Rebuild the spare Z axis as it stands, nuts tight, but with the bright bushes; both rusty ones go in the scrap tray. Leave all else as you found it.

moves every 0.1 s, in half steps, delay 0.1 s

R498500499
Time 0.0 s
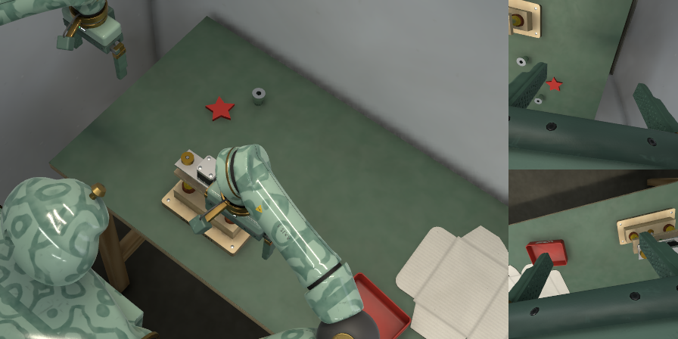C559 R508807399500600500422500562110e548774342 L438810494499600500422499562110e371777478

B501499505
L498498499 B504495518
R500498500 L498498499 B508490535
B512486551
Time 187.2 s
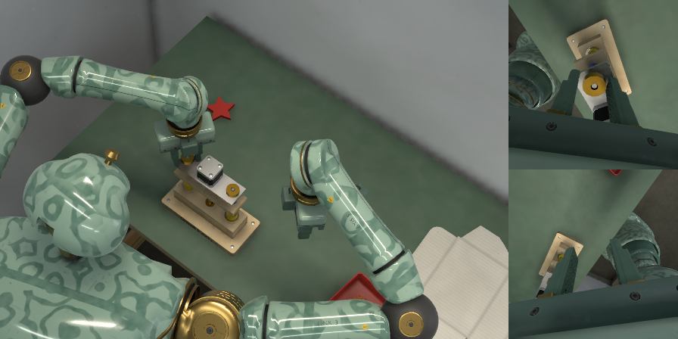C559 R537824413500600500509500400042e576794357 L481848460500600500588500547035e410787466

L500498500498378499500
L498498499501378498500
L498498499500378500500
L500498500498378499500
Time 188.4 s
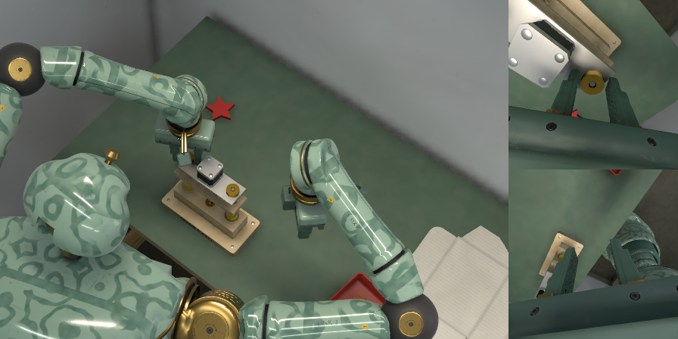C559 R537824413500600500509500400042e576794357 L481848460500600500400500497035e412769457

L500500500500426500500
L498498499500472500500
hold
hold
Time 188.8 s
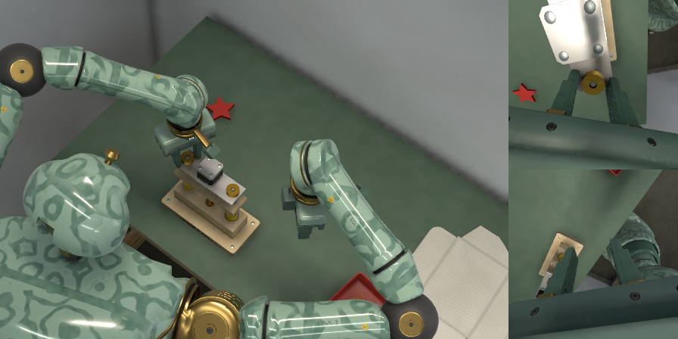C559 R537824413500600500509500400042e576794357 L481848460500600500411500454035e413768456

L500500500500500500465
hold
hold
hold
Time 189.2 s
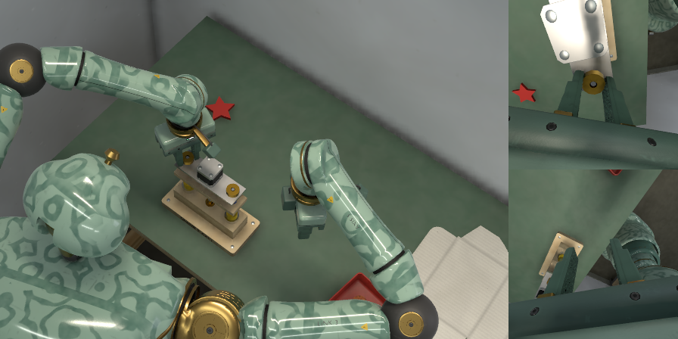C559 R537824413500600500509500400042e576794357 L481848460500600500411500454025e413768456

L498500499500510500500
L498500499500550500500
L498500499500596500500
L498500499500618500500
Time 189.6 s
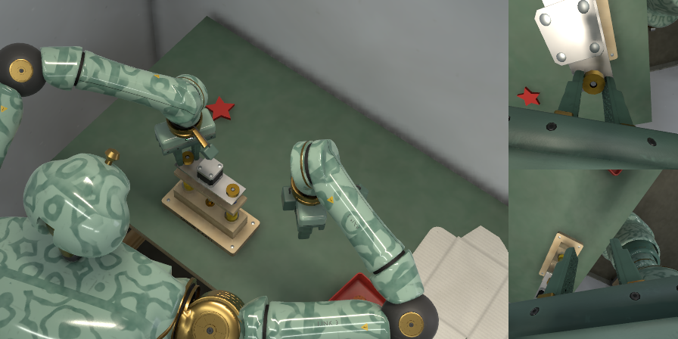C559 R538824413500600500509500400042e576794357 L481848460500600500403500477025e412772459

L498500499500622500500
L497500498502624501500
L497500498502626501500
L497500498500624503500
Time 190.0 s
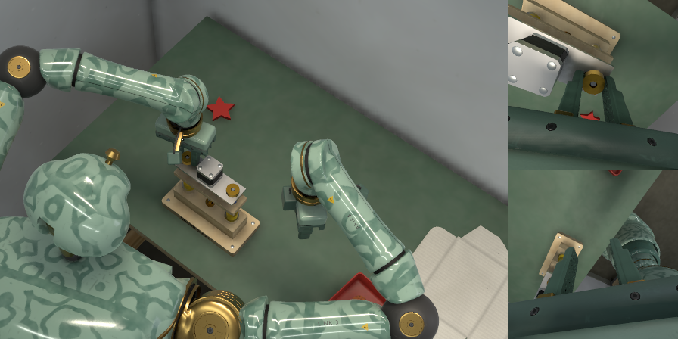C559 R538824413500600500509500400042e576794357 L482848460501600500421500561025e410782465

L497502498500624503500
L496502499500624503500
L496502499500624503500
L496502499500624503500
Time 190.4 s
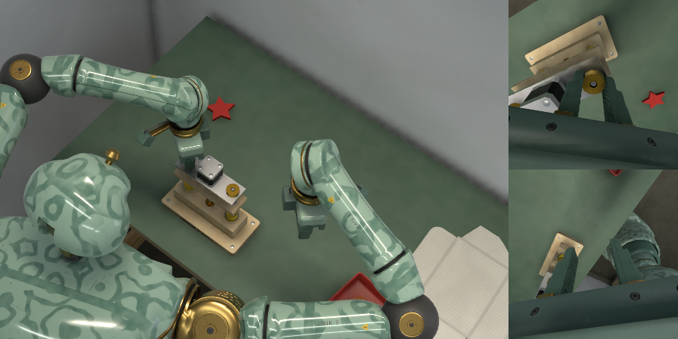C559 R538824413500600500509500400042e576794357 L482848460501600500498500600025e409792468

L496502499502624501500
L496502499502624501500
L494502501502624501500
L494502501502624501500e507554500
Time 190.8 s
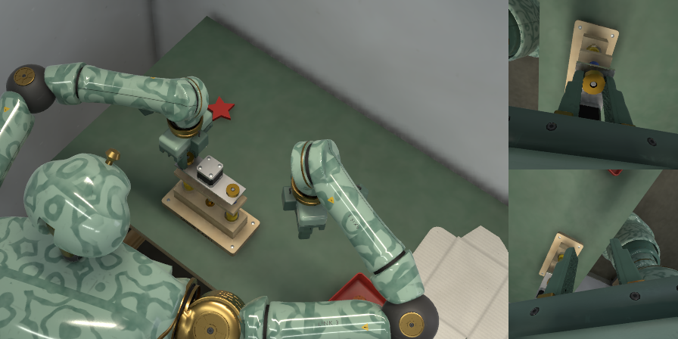C559 R538824413500600500509500400042e576794357 L482848460500600500577500564025e410802469

L494502501502624501500
L496502499502624501500
L497502500500624500500
L497502500500624500500
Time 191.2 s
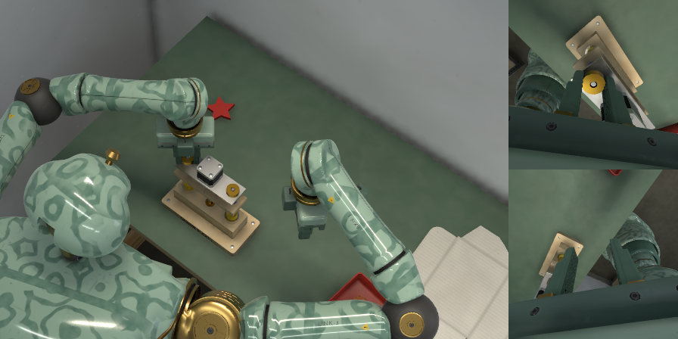C559 R538824413500600500509500400042e576794357 L482848460500600500600500491025e412809468

L497502500500624500500e504520498
L497502500500624500500e500506500
L497502500500624500500e499502502
L497502500500624500500e500502500
